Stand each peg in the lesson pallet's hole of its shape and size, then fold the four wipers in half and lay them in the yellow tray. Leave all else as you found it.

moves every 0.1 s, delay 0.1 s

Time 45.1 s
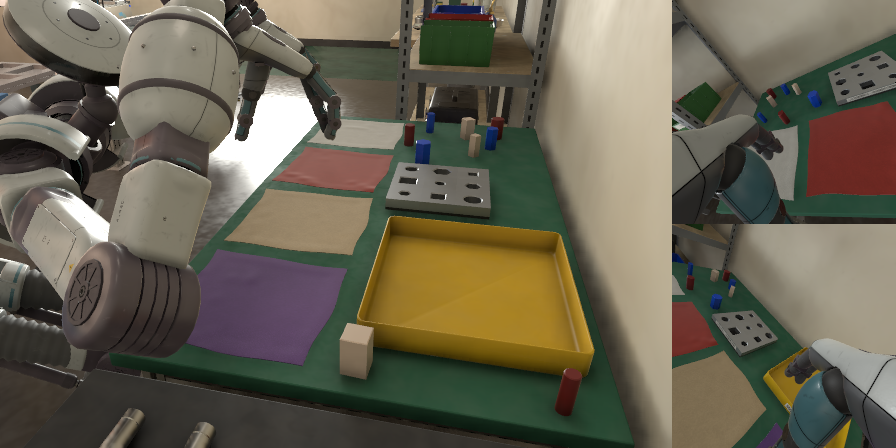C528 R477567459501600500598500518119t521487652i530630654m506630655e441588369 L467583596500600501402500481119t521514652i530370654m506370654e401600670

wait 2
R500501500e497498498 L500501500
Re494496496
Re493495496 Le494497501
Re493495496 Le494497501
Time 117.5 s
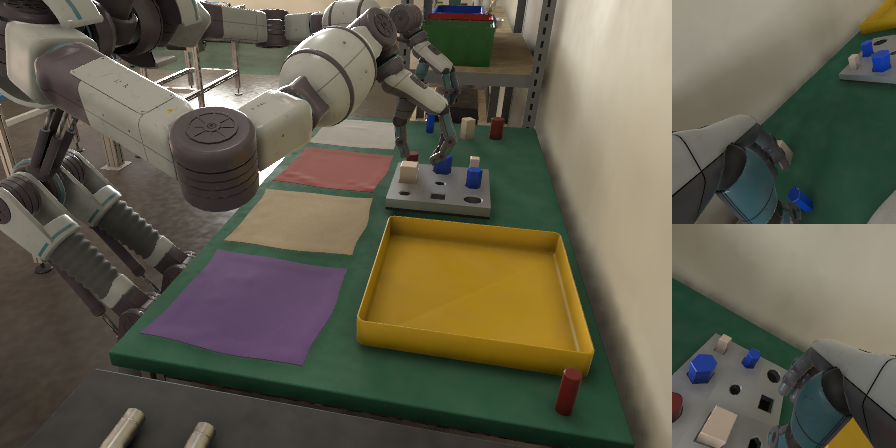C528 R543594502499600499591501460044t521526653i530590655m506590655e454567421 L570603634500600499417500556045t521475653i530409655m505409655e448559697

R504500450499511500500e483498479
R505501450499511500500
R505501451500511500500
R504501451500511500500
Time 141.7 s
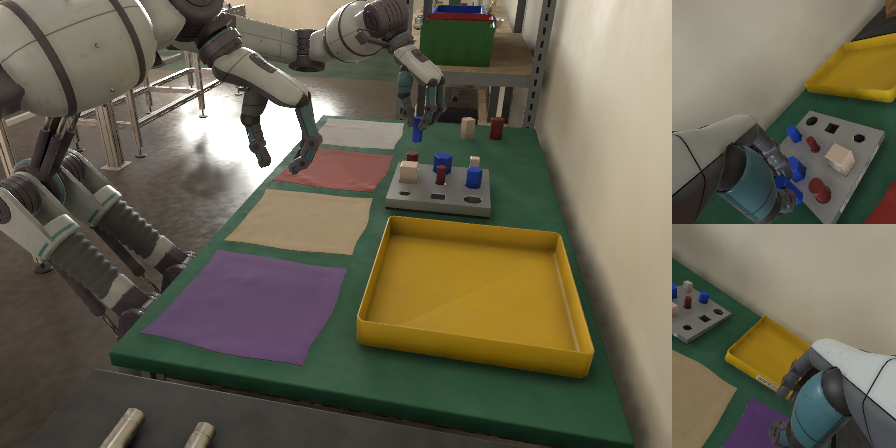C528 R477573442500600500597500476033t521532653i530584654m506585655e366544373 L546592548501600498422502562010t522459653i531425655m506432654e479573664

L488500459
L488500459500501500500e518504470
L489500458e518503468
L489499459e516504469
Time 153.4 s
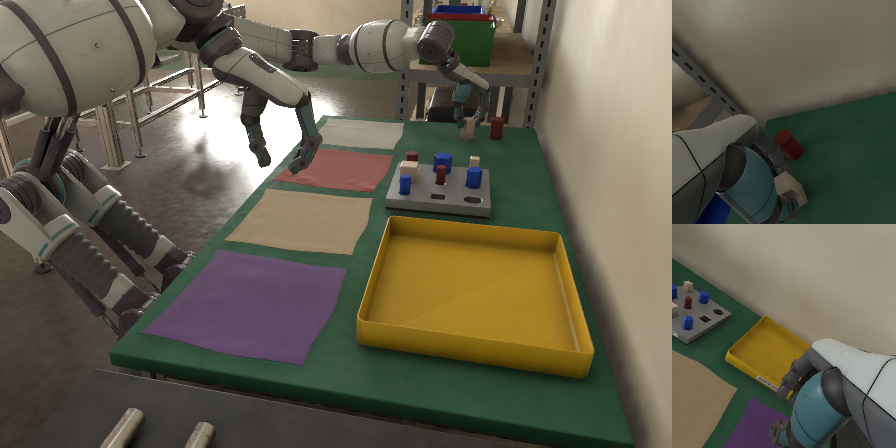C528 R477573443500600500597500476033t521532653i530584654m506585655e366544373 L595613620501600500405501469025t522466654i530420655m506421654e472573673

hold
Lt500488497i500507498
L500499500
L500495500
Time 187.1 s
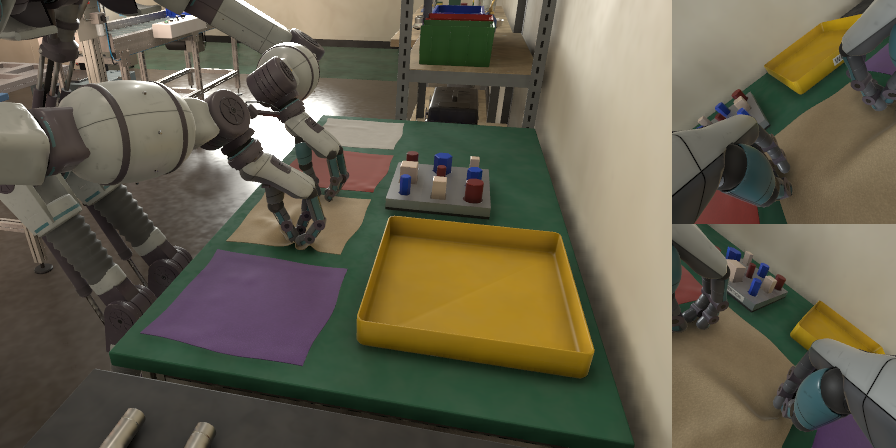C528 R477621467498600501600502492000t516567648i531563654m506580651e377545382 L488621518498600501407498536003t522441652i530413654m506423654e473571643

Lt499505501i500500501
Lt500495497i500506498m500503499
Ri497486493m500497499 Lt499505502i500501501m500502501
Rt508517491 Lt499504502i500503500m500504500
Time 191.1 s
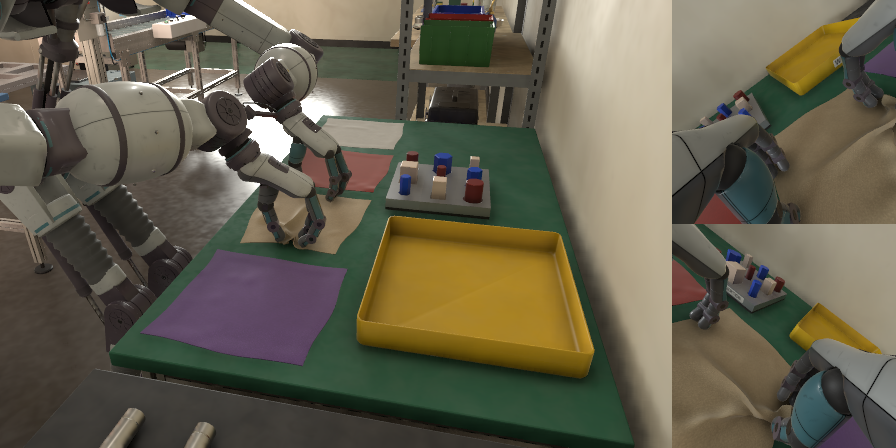C528 R477620467502600500600498492024t522538652i529581654m506583654e376545382 L487621518501600499407501536049t522476653i530405655m506408655e472572644

R499502500500500498500 Li500500499
Rm500499500 Li500504499
Rt500492501i500504500m500503500 Lt499500500m500500499
Rt500486501i500507500m500506500 Li500503500
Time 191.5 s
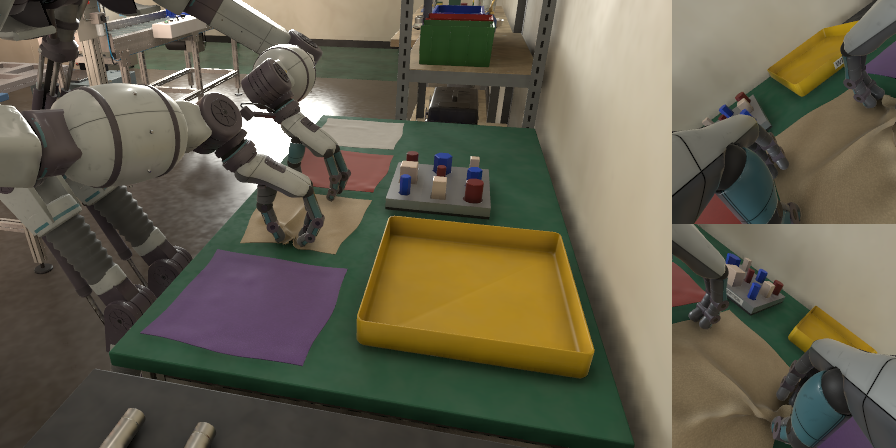C528 R477620467504600500600496492024t522538653i530582655m506582654e375545382 L487621518502600498407502536047t522475653i530407655m506409655e471572644

Rt500482501i500509500m500509500 Lt499500501
Rt500481501 L501503500i500501500
Rt500483500
Rt500485500 Lt498500500
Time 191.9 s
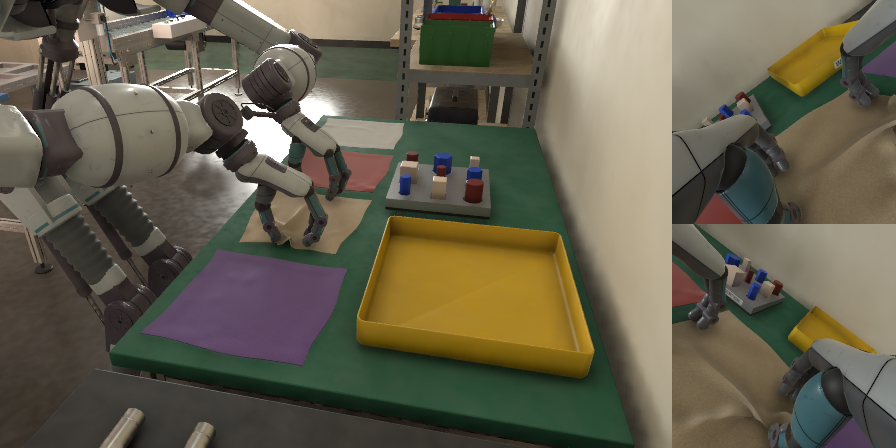C528 R477620467504600500600496492045t522526653i530591655m506591654e375545382 L487621518502600498407502536046t522475654i530408655m506409654e471572644

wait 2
Rt500493501
Rt499494501
Rt499496501
R499500500t499496501
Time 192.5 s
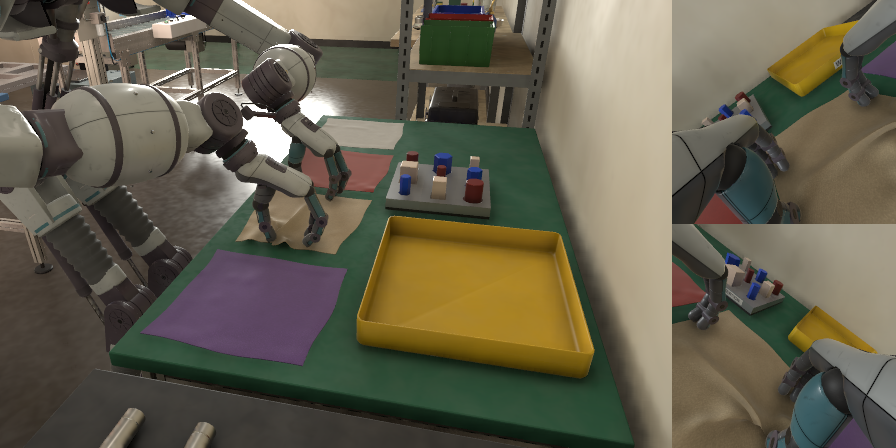C528 R477620467504600500600497492050t521520653i530591655m506591654e375545382 L487621518502600498407502536046t522475653i530409655m506409654e471572644

R499497500t499497501
R499493500t500499501
R500489500t500505500
R500489502t500507500
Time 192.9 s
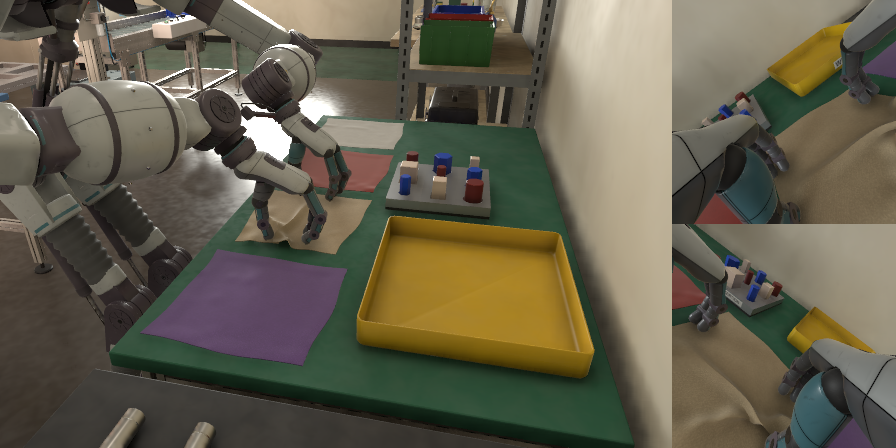C528 R477617467504600500600496492052t521519654i530591655m506591654e375544381 L487621518502600498407502536046t521475653i530409655m506409654e471572644

R498491504
R498494504
hold
hold
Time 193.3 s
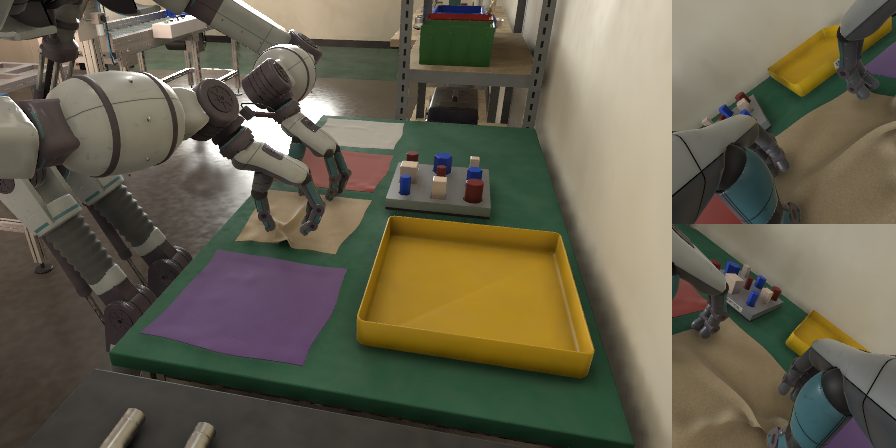C528 R476614468504600500600496492047t521524654i530591655m506591654e375544381 L487621518502600498407502536046t521475653i530409655m506409654e471572644

R501501501i500501500
R501502502t500497499i500504500m500504500
R502504504t500493499i500508500m500507500
R502507504500501501500t500490500i500510500m500510500 Lt498500499
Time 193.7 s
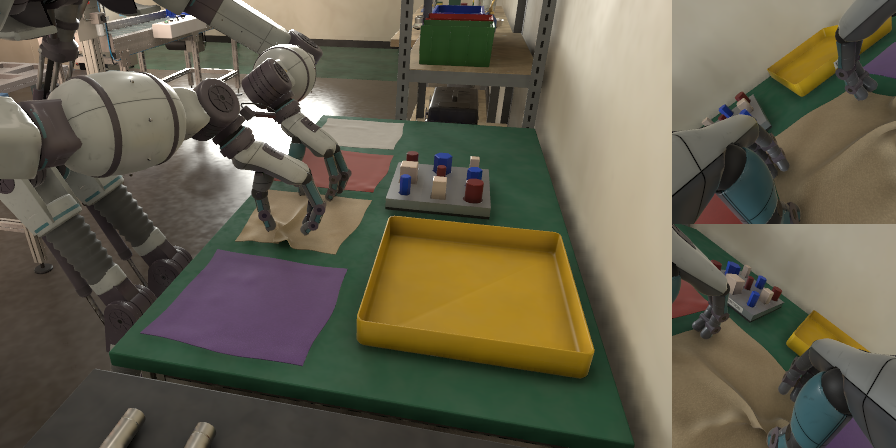C528 R476615469504600500600496492053t521522653i530595655m506595654e376545382 L487621518502600498407502536046t521475653i530409655m506409654e471572644

R502509504t500489500i500510500m500511500
R501511503500501501500
R501512501500501501500m500504500 Lt498500500
R500510500
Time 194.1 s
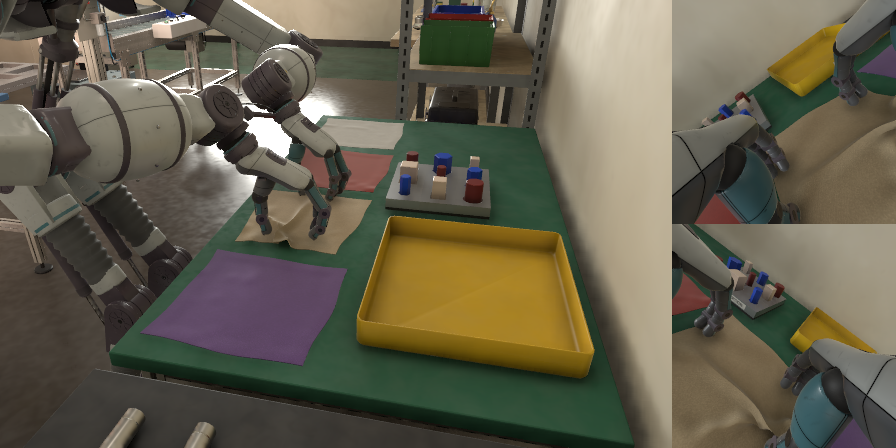C528 R477619470502600500600498490073t521511653i530604655m506605654e377547383 L487621518502600498407502536047t521476653i530409655m506409654e471572644

R500507500
R500504500499500501500
Rt501500500 Lt498500501
R501503500500500500500t501499500
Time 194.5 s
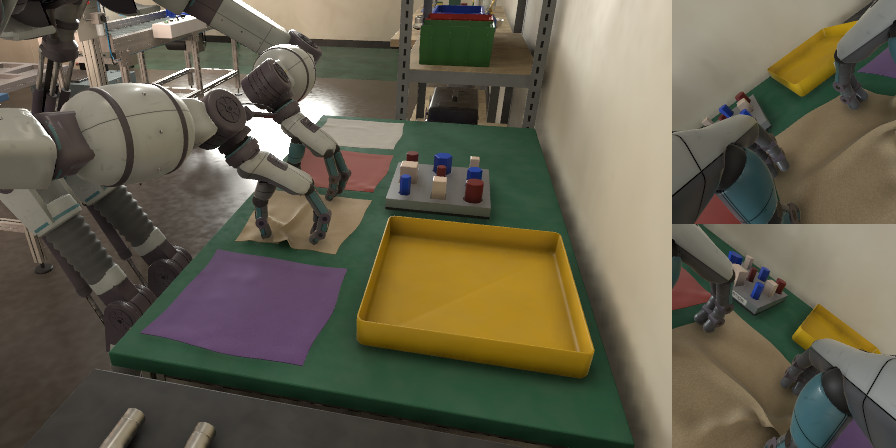C528 R477620470501600499600499490073t521511653i530604655m506605654e378548383 L487621518502600498407502536046t521475653i530409655m506409654e471572644

R500503500
Rt501498501i499502500
Rt501494501i499506500m500505501
Rt501489501i499510500m500510501
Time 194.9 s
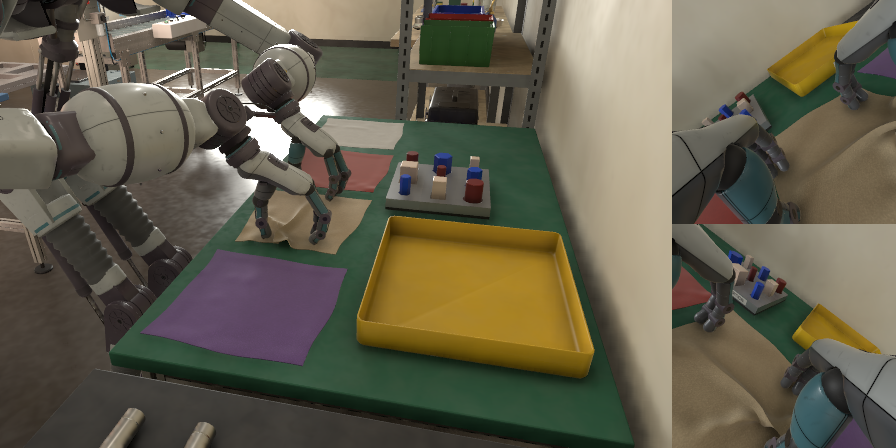C528 R477620470501600500600499490075t521511653i530606655m506606654e378548383 L487621518502600498407502536046t521475654i530409655m506409654e471572644

Rt501484500i500510500m500511500
Rt501479498i500510500m500515499
Rt502477497i500510500m500517499
Rt501478494i500509500m500520499
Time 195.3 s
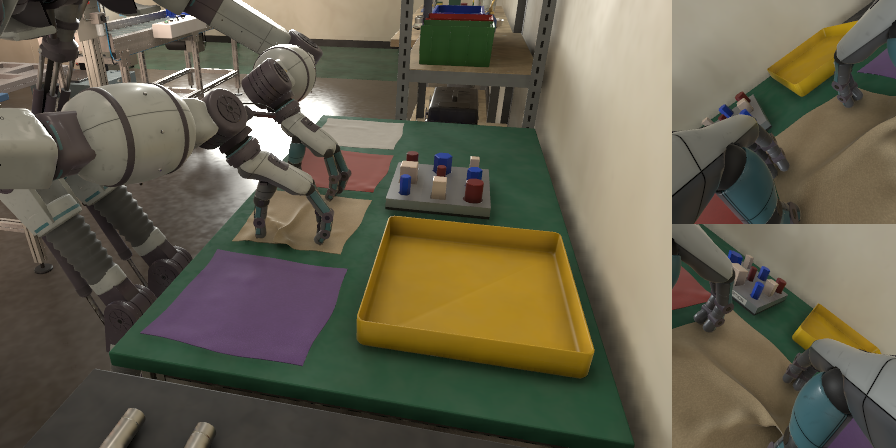C528 R477621470501600499599499490107t522493653i529620655m506620654e378548383 L487621518502600498407502536046t521475654i530409655m506409654e471572644

Rt501484495i500506500m500517499
Rt500497499i500503500m500512499
Rt499508503 Lt498501499
Rt499510504i501502500m499502500
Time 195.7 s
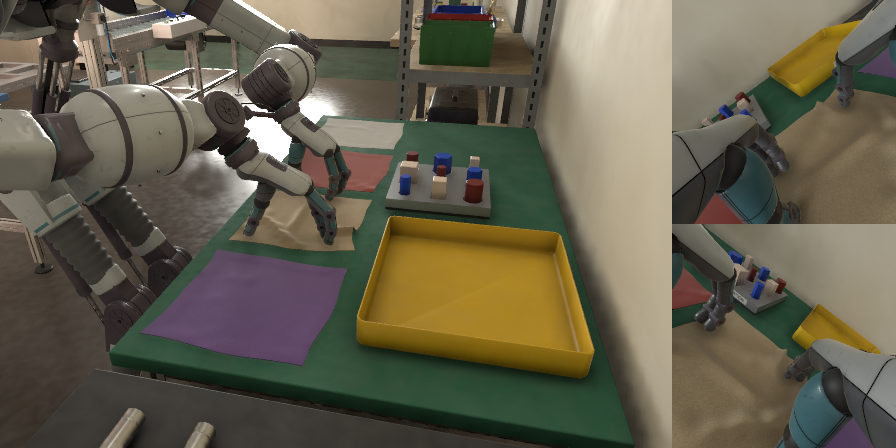C528 R476621470502600500599498490119t523482650i529626655m506635653e378548383 L487621518502600498407502536046t521475653i530409655m506409654e471572644

Rm499499500
Rt499510503i501497501m500494501
Rt500519505i500489503m500489502
Rt500526505i500484504m500487502
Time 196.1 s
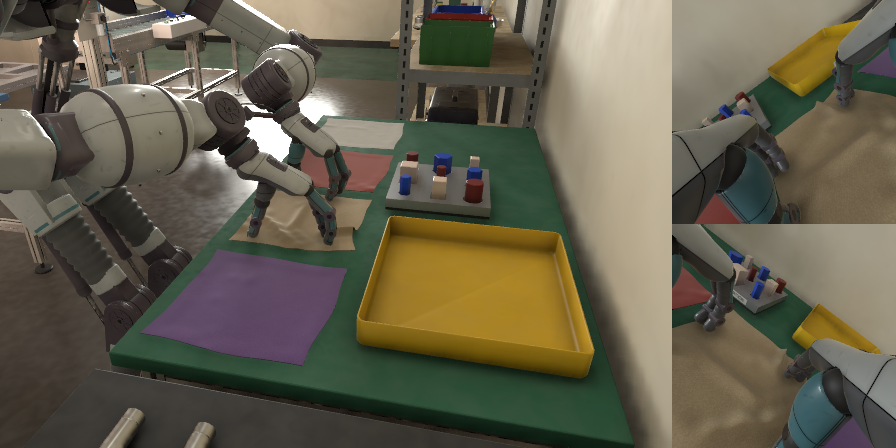C528 R477621470501600500599499490118t522489653i530625655m506631654e378548383 L487621518502600498407502536047t521475653i530409655m506409654e471572644

Rt500522504m500489501 Lt499501501
Rt500511502i500494501m500495500
Rt500503500i500499499
Rt500499500i500502499m500501500
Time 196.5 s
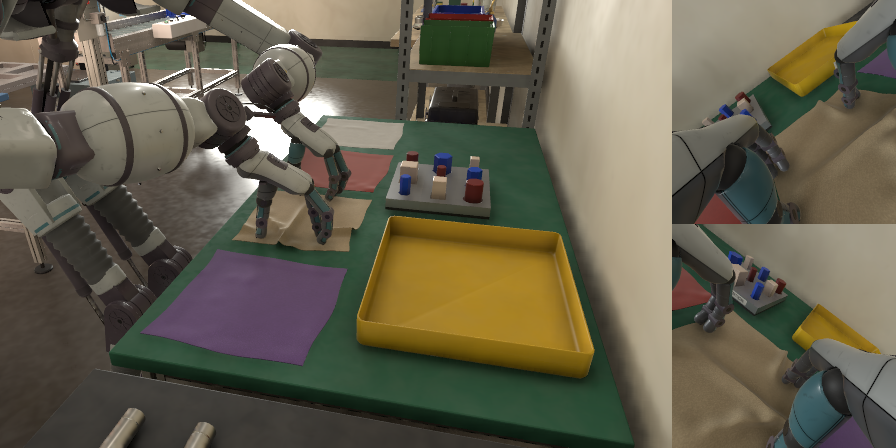C528 R477620471501600500599499490097t521501655i530614658m506621655e378548383 L487621518502600498407502536046t522475653i530409655m506409654e471572644

Rt500497499i500504498m500502499
R500501500t500496499i500506498m500502500 Lt498501500
R500496500t500495499i500507498m500502500
R500491500t500494499i500507498
R501487500t500492498i500512497m500503500e502491497
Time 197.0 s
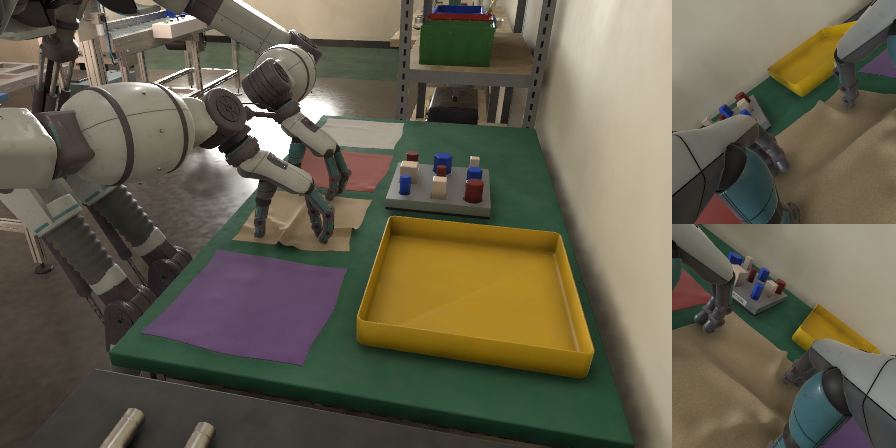C528 R477619470501600500599499490103t521496654i529615657m506624655e378547383 L487621518502600498407502536047t521476653i530409655m506409654e471572644

R500490500
R500495500
R500499500
hold
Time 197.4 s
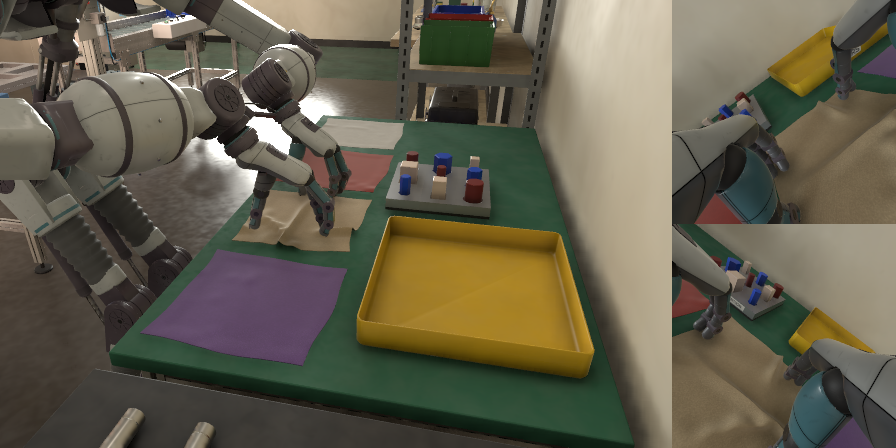C528 R477616471501600500600499490116t521489653i529624655m506626655e378545382 L487621518502600498407502536047t521475653i530409655m506409654e471572644

Rt500501500i500503499
Rt500506501i500500499m500497500
R501500499t500509501i500496500m500494500
R501500498500500499500t500511500i500493499m500490499
R500501498t500511500i501496499m500489500
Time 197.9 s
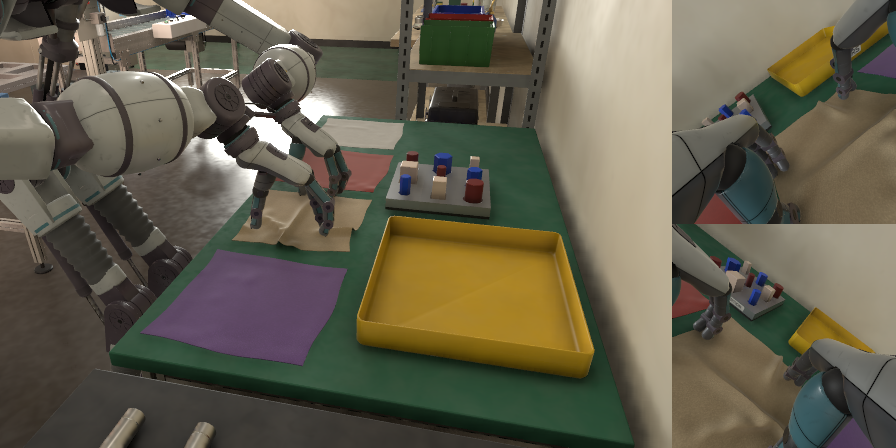C528 R477616470501600500600499490104t521496654i529619657m506622655e378545382 L487621518502600498407502536047t521476653i530409655m506409654e471572644

R500501498t500510500i501498498m500489500
R500501498t500510500i500496499m500489500
R500500498500500499500t500510500i500493500m500489500
R500500498t500510500i500490500m500489500
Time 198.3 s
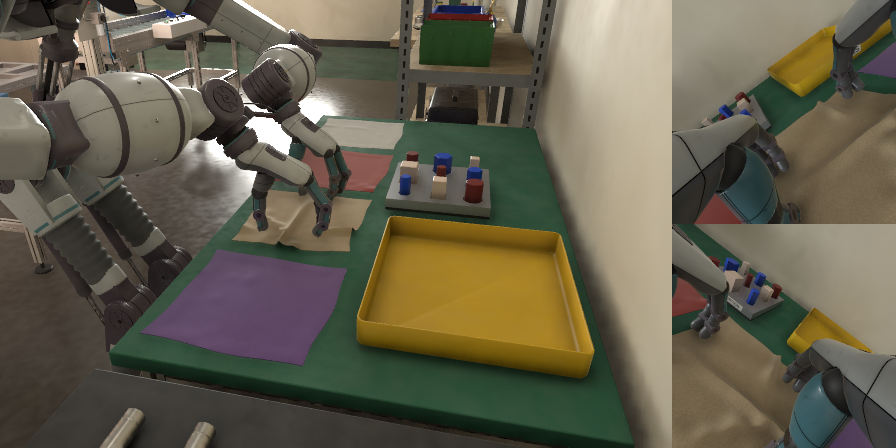C528 R477616469502600500599498490082t521509654i530614655m506608654e377545382 L487621518502600498407502536047t521476653i530409655m506409654e471572644

R500500498t500509500i500490500m500489500 Lt498500500
R501501498t500509500i500490500m500489500
R501502498t500508500i500490500m500495500
R500503499t500501500i500490500m500495500
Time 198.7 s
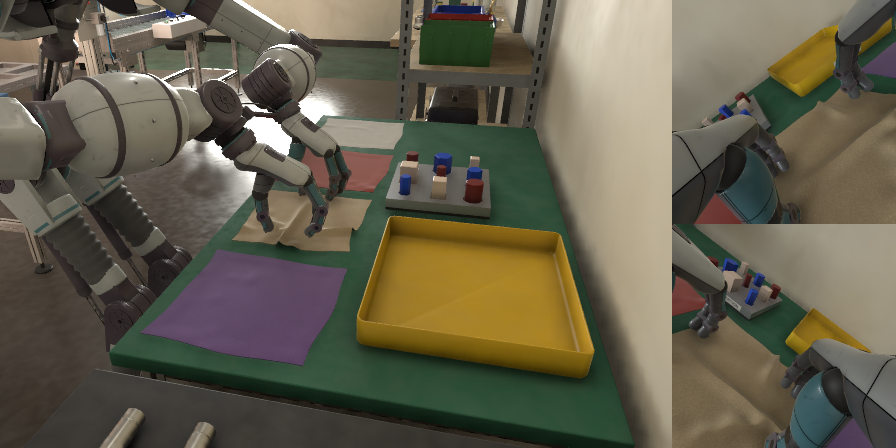C528 R477616468503600500599497490058t521520654i530602655m506595655e376544382 L487621518502600498407502536047t521475653i530409655m506409654e471572644

R500504500t500502500i500495500
R500505500t500502500i500495500
R501505500t500503499i500497499
R501506500t501511498i500491498m500496499
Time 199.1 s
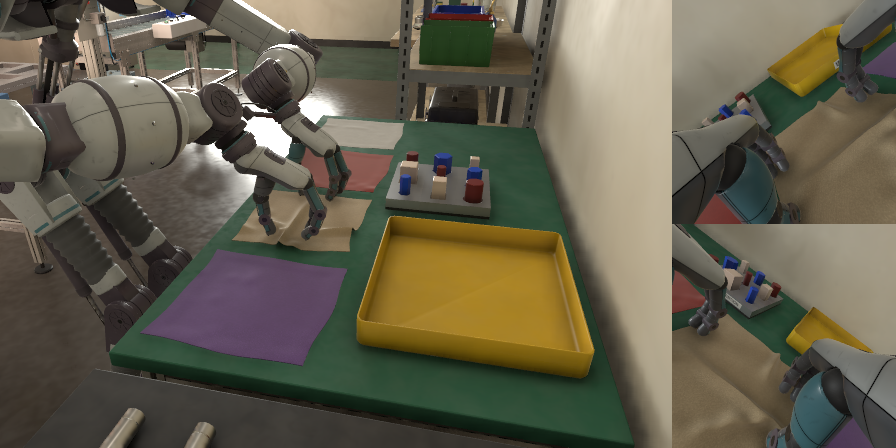C528 R477617468503600500599497490049t521523654i530594655m506591655e376545382 L487621518502600498407502536046t521475653i530409655m506409654e471572644

R500507500t500501500i500498500m500499500
R500507500m500501500
R500506500i500503501
R501505500
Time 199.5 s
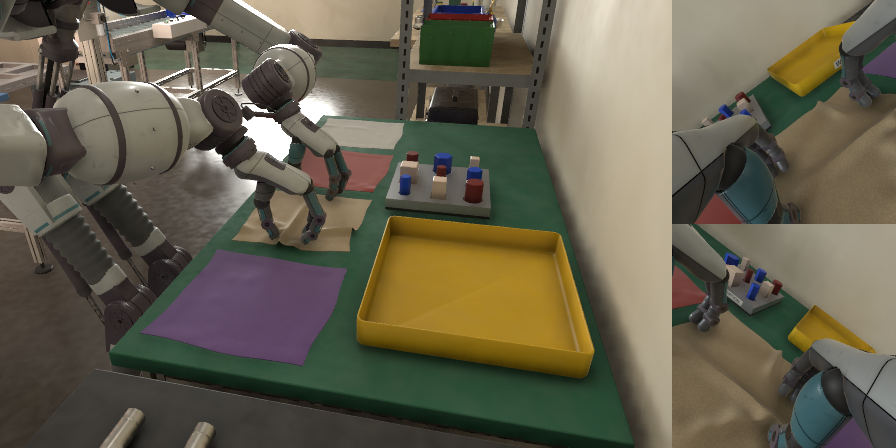C528 R477620468503600500599497490044t521526653i530590655m506591654e376546382 L487621518502600498407502536046t521475653i530409655m506409654e471572644

R500504500 Lt498500501
hold
Rt500498500
hold
R500504500499500499500t500499500i500499500 Lt498498500
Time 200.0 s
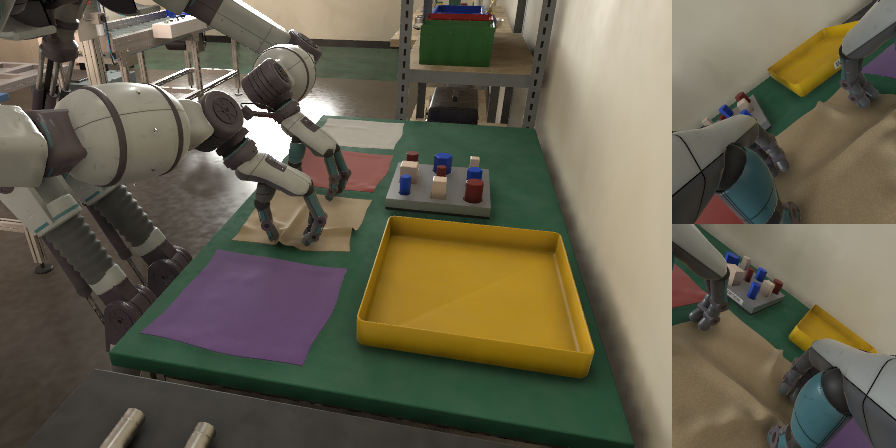C528 R477620468503600500599497490045t521526653i530591655m506592654e376546382 L487621518502600498407502536046t521475654i530409655m506409654e471572644

Rt500503500i500496500m500496500 Lt500494499i500504500m500503500
Rt500507500i500492500m500493500 Lt500493499i500507500m500507500
Rt500510501i500490500m500490500 Lt500493499i500510500m500510500
Rt501510500i500494500m500495500 Lt500496499i500501500m500499500
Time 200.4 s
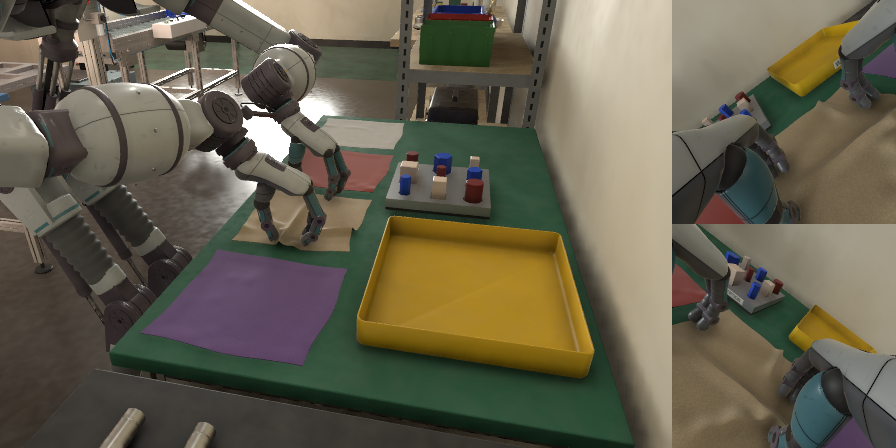C528 R476620468503600499599497490038t521527653i530586655m506587654e376546382 L487621518501600498407502536040t522473654i530413655m506413654e471572644

Rt501498500i500495500m500495500 Lt500490498i500502499m500499499
Rt501506498i500496499 Lt500499500i500502500m500502500
Rt502513497i500492498m500496499 Li500504500m500504500
Rt502521496i500490497m500495498
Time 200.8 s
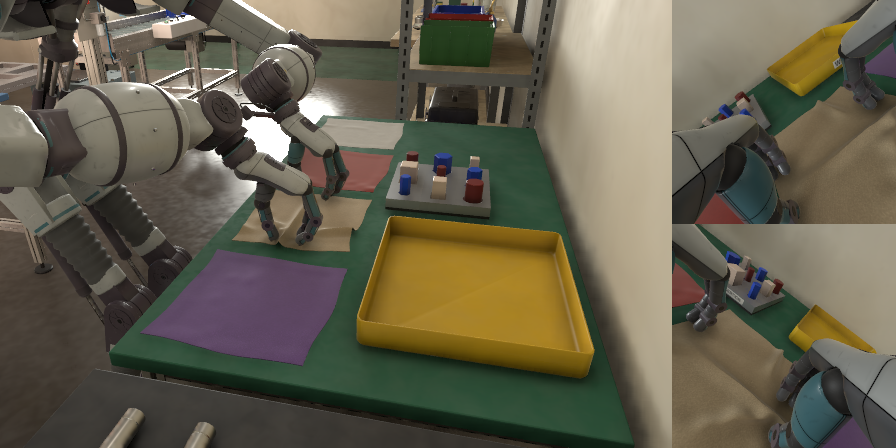C528 R476620468503600499599497490031t521528653i530579654m506581654e376546382 L487621518501600498407502536036t522473653i530417654m506415654e471572644

Rt502521495i500491497 Li500503500m500504500
Rt501514497i500494498m500496499 Lt500491498i500503499m500501499
Ri500496499 Lt499496499i500501500m500501500
Rt500502500i500498500 Lt500497499
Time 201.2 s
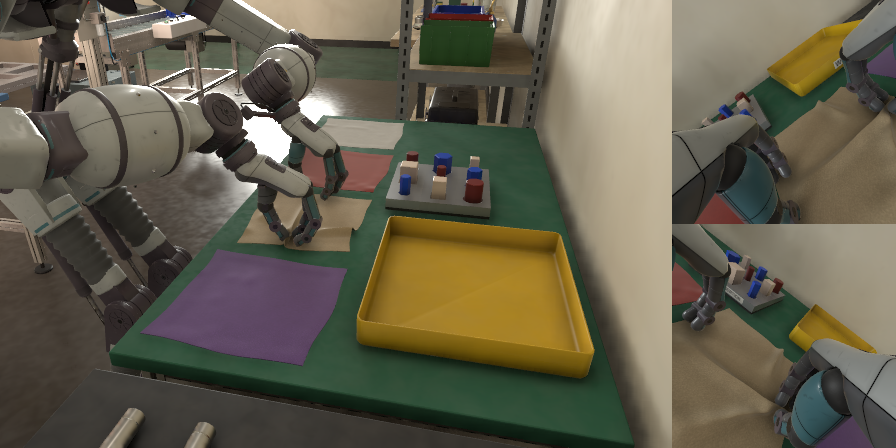C528 R477621468503600499599497490005t523547650i530569652m506576653e376547382 L487621518501600498407502536033t522473653i530421654m506419654e471572644

Rt500500501i500499500 Lt500491498i500503499m500502500
Rt500498501i500500501m500499501 Lt501484497i500508498m500504499
Rt499496502i500501501m500500501 Lt501479496i500510497m500505498
Rt499495502i500501501
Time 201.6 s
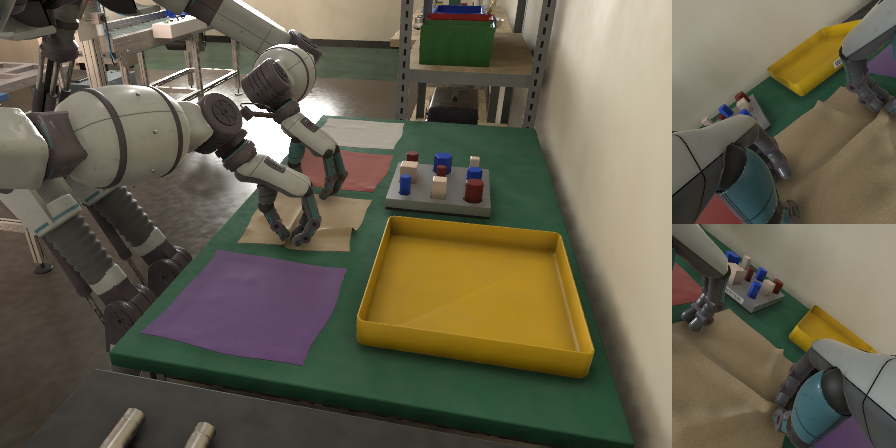C528 R477621468504600499599496490004t523547650i530570653m506575653e376547382 L487621518502600498407502536023t522467652i530426653m506421653e471572644

Rt499495502 Lt499505502i500495502m500498501
Rt499495502i500501501m500500501 Lt499504502i500497502m500500502
Rt499494502i500501501 Lt500497500i500502500m500503501
Lt500492498i500508498m501506499
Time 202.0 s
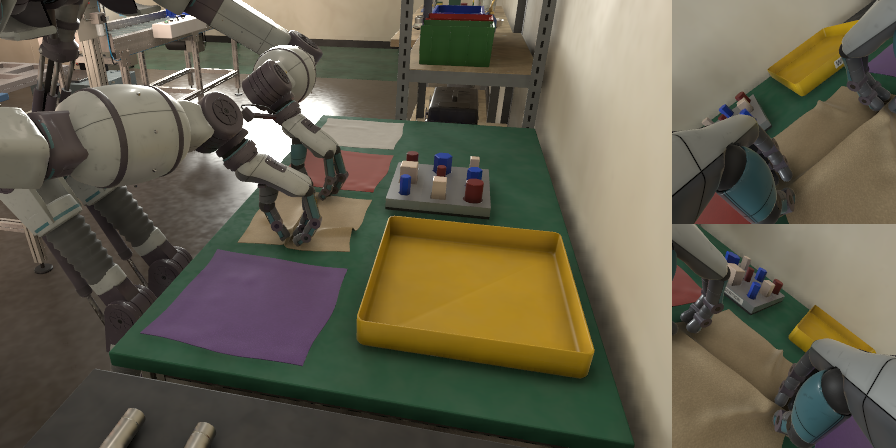C528 R477621468504600499599496490006t522546651i530570653m506574654e376547382 L488621518502600498407503536014t522458651i530426654m506422654e471572644

Lt500495499i500506499
Rt499495501 Lt500500501i500501501m500502500
Lt499504501
Lt499505502i500498501
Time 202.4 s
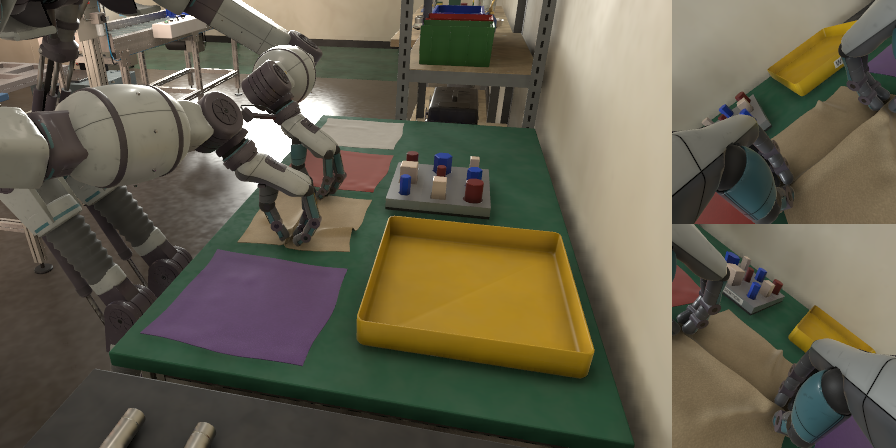C528 R477621468504600499599496490007t522545652i530571654m506574654e376547382 L488621518502600498407503536005t522455651i530431653m506427653e471572644

hold
Lt499505502i500500501m500498501
Li500496500m500495499
Li500496500
Lm500495499
Li500496500m500494501
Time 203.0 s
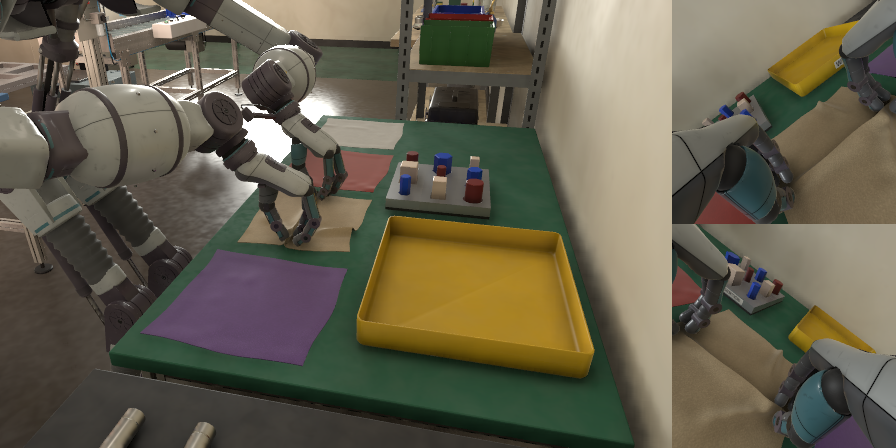C528 R477621468504600499599496490007t522545652i530570654m506574654e376547382 L488621518502600498407503536010t522455652i530427654m506423653e471572644

Li500496500m500493501
Li500496500m500493501
Li500495500m500493501
Li500494500m500493501
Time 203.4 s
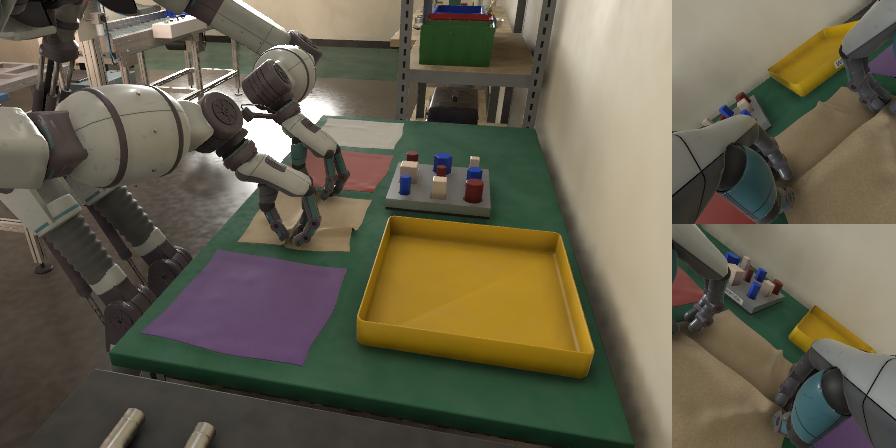C528 R477621468504600499599496490007t522545652i530571654m506574654e376547382 L488621518502600498407503536016t522455652i530423654m506415654e471572644

Li500494501m500493501
Li500493501
Li500493501
Li500494500
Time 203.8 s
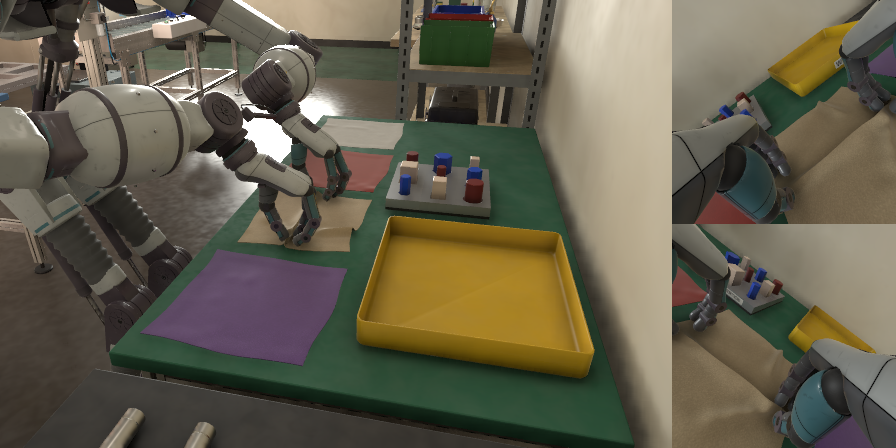C528 R477621468504600499599496490007t522545652i530571654m506574654e376547382 L488621518502600498407503536023t522455652i530415654m506408655e471572644

Li500494500
Ri500501501m500502501 Li500495500
Ri500504500m500505499 Lt500504501
hold
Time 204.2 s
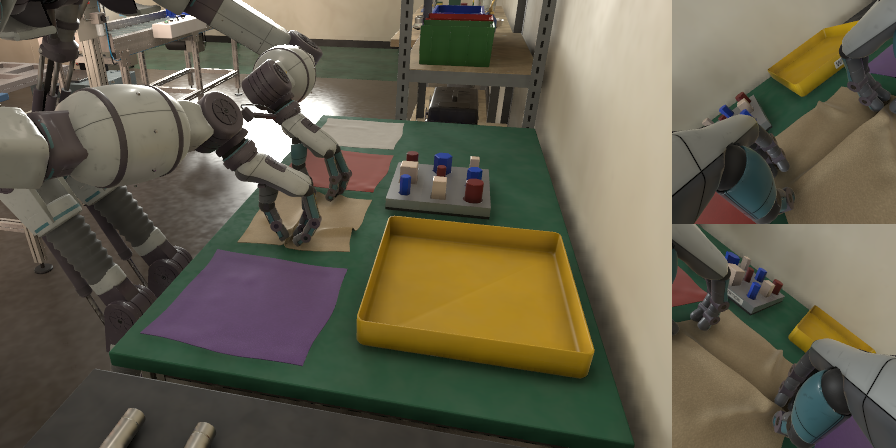C528 R477620468504600499599496490007t522545652i530570654m506574654e376547382 L488621518502600498407503536027t522455652i530408655m506407655e471572644

Rm500505499
Ri500504500m500506500
Ri500504500m500506501
Ri500504500m500507501
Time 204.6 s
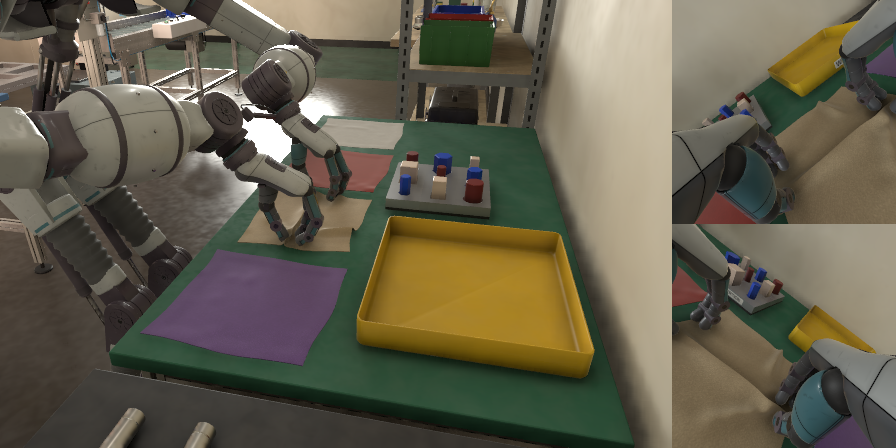C528 R477621468504600499599496490014t522545652i530575654m506582653e376547382 L488621518502600498407503536027t522455652i530408655m506407655e471572644

Ri500505500m500507501
Ri500506500m500507500
Ri500506500m500507500
Ri500507501
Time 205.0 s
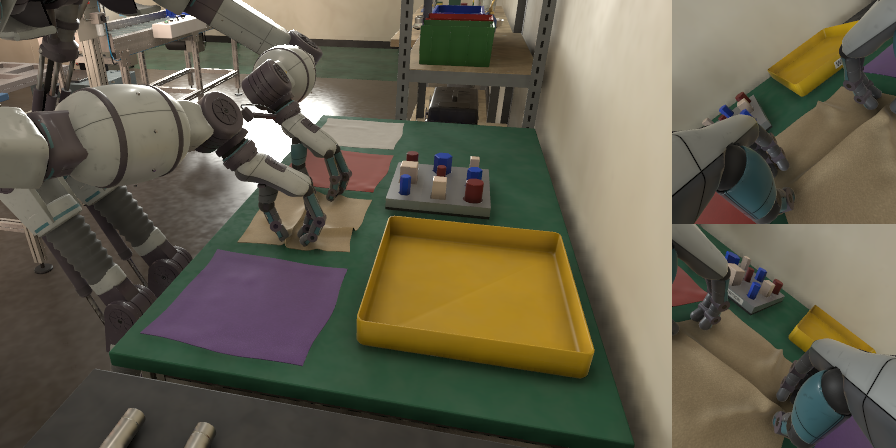C528 R477621468504600499599496490021t522544652i530582654m506590654e376547382 L488621518502600498407503536027t522455652i530408655m506407655e471572644

Ri500508501
Ri500508501
Ri500506500
hold
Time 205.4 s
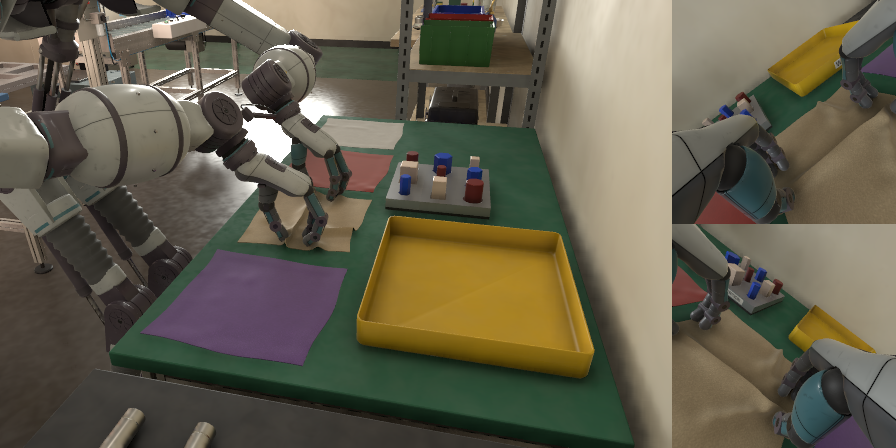C528 R477620468504600499599496490027t522544652i530590655m506593654e376546382 L488621518502600498407503536027t522455652i530408655m506407655e471572644

hold
R500503499500500501500 L500502500500500501500
R500504499501500502500 L500503500501500502500
R500505500501500503500 L500504500501500502500
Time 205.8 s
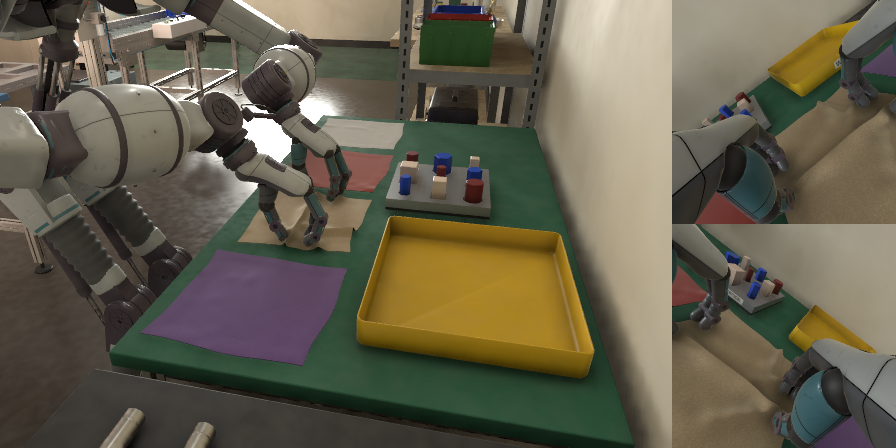C528 R477621468503600499599497490029t522544652i530593654m506593654e377546382 L488621518502600498407502536027t522455652i530408655m506407655e471572644

R500505500500500503500 L500505500501500502500
L500505500501500502500
Ri500501501m500500501
hold
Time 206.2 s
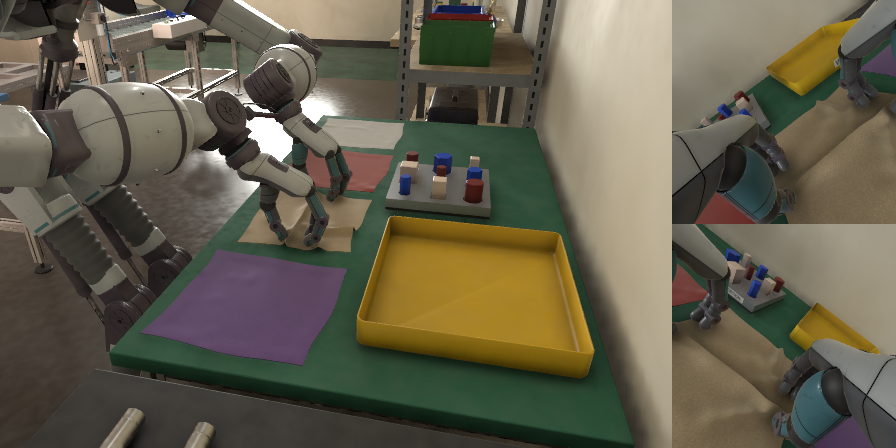C528 R477620468501600499600499490029t522543652i530593654m506593654e377546382 L488621518500600499407501536029t522457652i530408654m506407655e472572643

hold
Li501504501m499505502
Rt500498501i501502500
Li501504501
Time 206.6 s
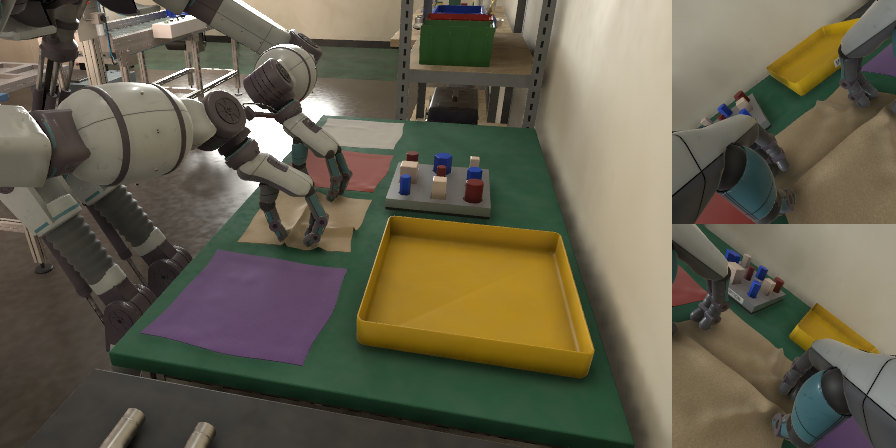C528 R477620468501600499600499490030t522542652i530592655m506593654e377546382 L488621518501600499407501536028t522458652i530410655m505409656e472572643

Ri501503500 Li501504501m499505501
Li500504500m499505501
Ri500503500 L499506501i500504500m498505501
Li500504500
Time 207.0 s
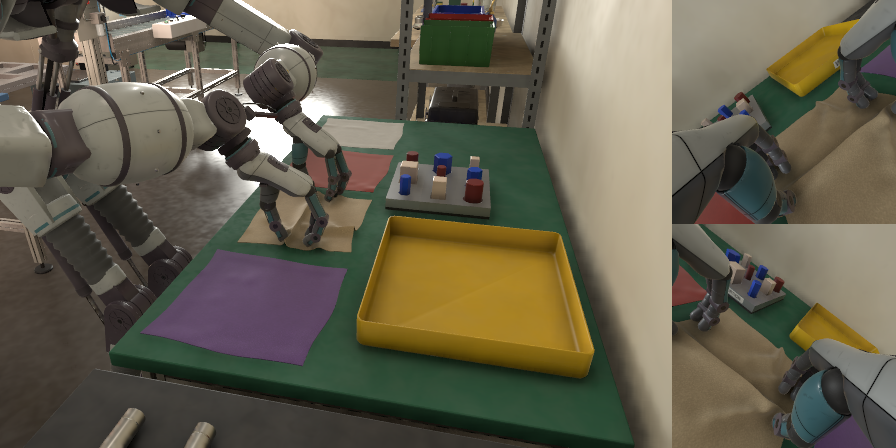C528 R477620468501600499600499490030t522543652i530593655m506593654e377546382 L488621518501600499407502536026t522459653i531414656m504410657e472572643

Ri499502500 Li500504500
Ri499501500 Li500504500
Ri499499500 Li500504500
Li500504500
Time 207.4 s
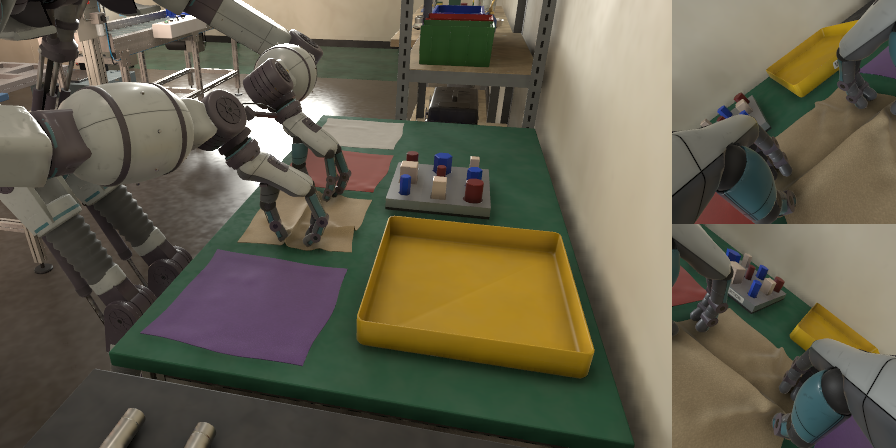C528 R477620468501600499600499490031t522543652i529594655m506593654e377546382 L488621517501600499407502537024t522459653i531419656m503410657e472572643

Li500504500
Ri501494501m500494501 Li499504500
Ri501496501m499495501 Li499504500m500503500
Li499504500
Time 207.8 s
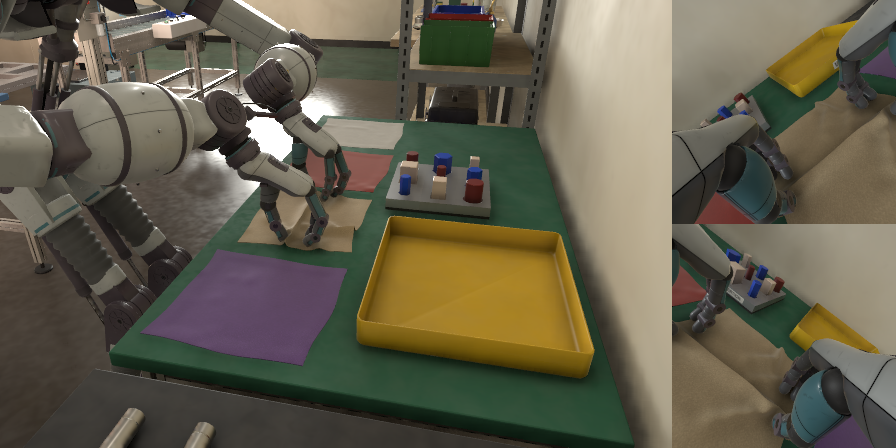C528 R477620468501600499600499490030t522542653i530592656m506592655e378546382 L488621517501600499407502537022t522459653i530424656m503411657e472572643

Rm499495501 Li500505499
Li500506499
Li500505499
R498507499m500495501
